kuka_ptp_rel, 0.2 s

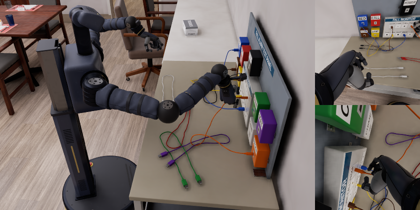R joints 82 37 -68 70 -111 77 -17, 746 -242 153, 73 50 -47, -20 -51 -84, 10, tips 18 29 106, 18 65 108, 7 43 75, -10 40 65, -21 39 60. L joints 123 87 -104 132 90 -59 63, 439 248 223, 3 -50 -87, -100 -7 1, 14, tips 17 -26 107, 18 -68 108, 6 -44 74, -10 -40 66, -21 -39 59. Torso joints 593. Base. Camera 113 -1310 941, 17 80 -57, 97 -23 -4

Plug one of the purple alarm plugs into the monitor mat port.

R: PTP_REL {A1 0.80, A2 3.30, A3 0.15, A4 4.90, A5 1.62, A6 3.00, A7 -2.89}
R: GRIP(10.2)
L: PTP_REL {A1 -0.16, A2 -0.07, A3 -0.13, A4 -0.31, A5 0.05, A6 0.19, A7 -0.27}
L: GRIP(14.5)
